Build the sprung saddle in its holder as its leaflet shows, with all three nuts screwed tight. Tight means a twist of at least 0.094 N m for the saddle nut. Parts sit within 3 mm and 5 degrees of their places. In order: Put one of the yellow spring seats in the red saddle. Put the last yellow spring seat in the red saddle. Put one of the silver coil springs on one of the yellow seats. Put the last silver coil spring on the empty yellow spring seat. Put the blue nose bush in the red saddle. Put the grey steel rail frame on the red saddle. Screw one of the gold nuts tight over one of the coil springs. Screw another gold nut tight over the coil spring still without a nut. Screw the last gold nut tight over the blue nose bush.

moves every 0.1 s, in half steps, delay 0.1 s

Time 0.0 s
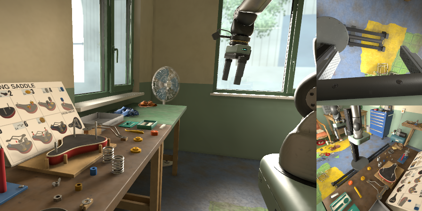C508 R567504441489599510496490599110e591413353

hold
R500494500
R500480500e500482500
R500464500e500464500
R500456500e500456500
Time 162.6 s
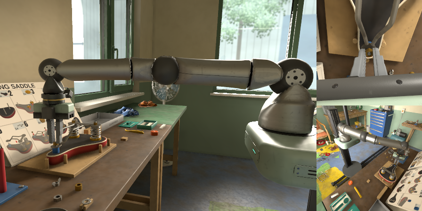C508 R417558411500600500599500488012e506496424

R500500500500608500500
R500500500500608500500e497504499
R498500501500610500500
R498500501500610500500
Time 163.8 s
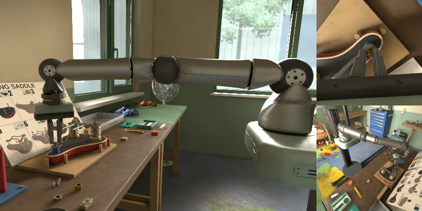C508 R417558411500600500414500449012e506495424

R498500501500610500500
R498500501501606502500
R498500501501598502500
R498500501500588500500
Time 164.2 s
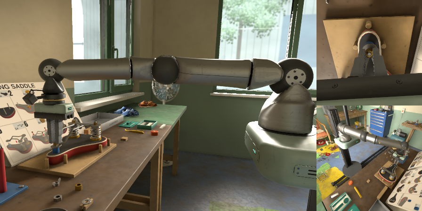C508 R417558411500600500404500528012e506495424

R500500500500576500500
R500500500500546500500
hold
hold
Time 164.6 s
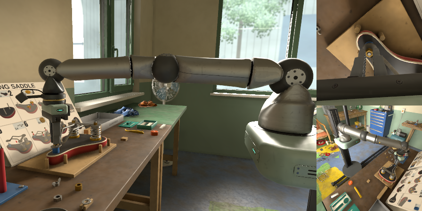C508 R417558411500600500432500573012e506494424

R500500500500500500514
R500500500500500500506
hold
hold
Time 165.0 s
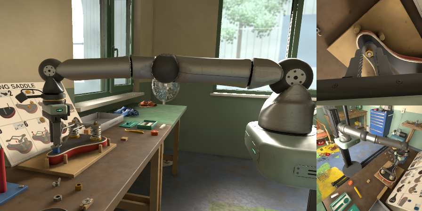C508 R417558411500600500433500574018e506494424

R500500500500492500500
R500498500500454500500
R500498500500414500500e501506502
R500498500500394500500
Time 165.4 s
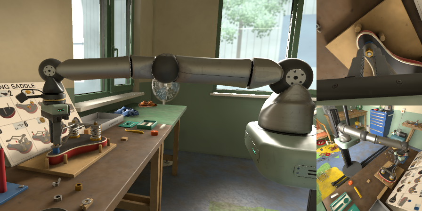C508 R416558411500600500423500563018e506494424

R500500500500390500500
R500498500500390500500
R500500500500392500500
R500500500500392500500e498508501
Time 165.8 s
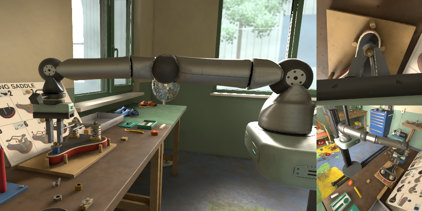C508 R417557411500600500401500487018e506494424

R500500500500390500500
R500502500500390500500
R500500500500392500500
R500500500500392500500
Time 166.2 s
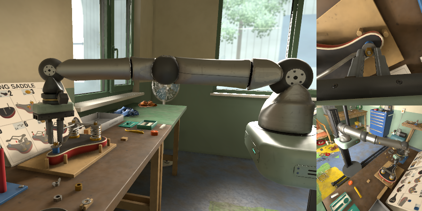C508 R416557411500600500443500418018e506495424

R500500500500390500500e501506502
R500500500500390500500
R500500500500392500500
R500500500500390500500
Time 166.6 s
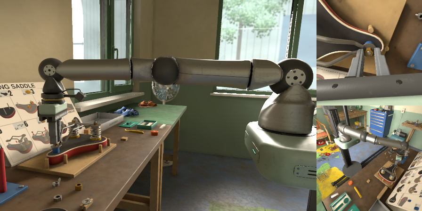C508 R416557411500600500522500402018e506495424

R500500500500390500500
R500500500500390500500e501504502
R500500500501390502500
R500502500500392500500
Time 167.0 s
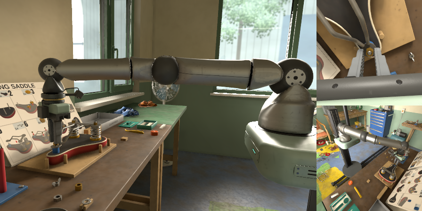C508 R416557411500600500587500451018e506495424

R500500500500392500500
R499498498500392500500e501506502
R500500500500392500500
R500502500500394500500
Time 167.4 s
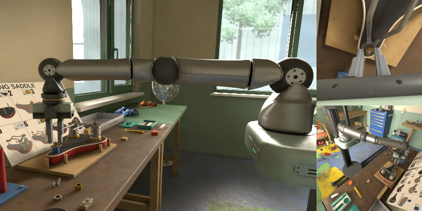C508 R417557411500600500595500531018e506496424

R500502500500400500500
R499500503500410500500
R500502500500424500500
R500500500500456500500
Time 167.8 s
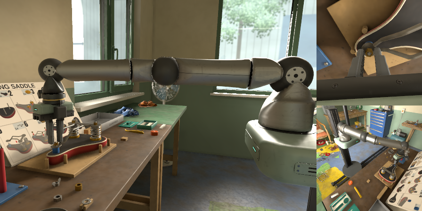C508 R416558411500600500549500587018e506496424

R500500500
hold
R500500500500500500493
hold
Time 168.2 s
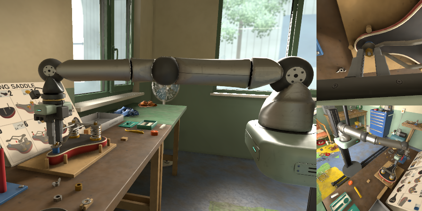C508 R417558411500600500531500595018e506496424

R500500500500500500496
hold
R500500500500508500496
R500500500500546500500e501506502
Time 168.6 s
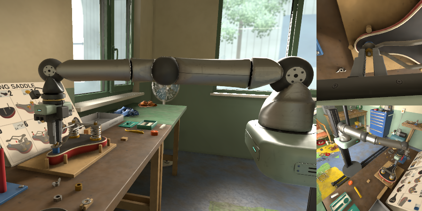C508 R417558411500600500530500595012e506496424

R500500500500588500500
R500500500500606500500
R500500500500608500500
R500500500500608500500e502502503
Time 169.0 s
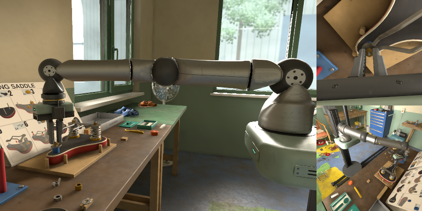C508 R417558411500600500576500565012e506496424

R500500500500608500500
R500500500500610500500
R500500500500610500500
R499500498500610500500
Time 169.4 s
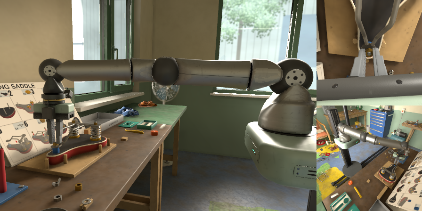C508 R417558411500600500599500488012e506496425

R499500498500610500500e499502498
R500500500500610500500
R500500500500608500500
R500500500500610500500
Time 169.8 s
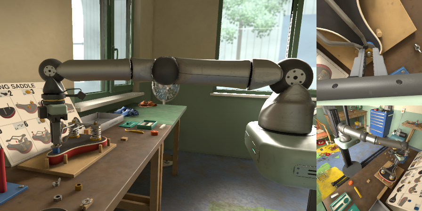C508 R417558411500600500558500419012e506495425

R499500498500610500500e498506497
R497500499500608500500
R498500501500608500500
R498500501500608500500
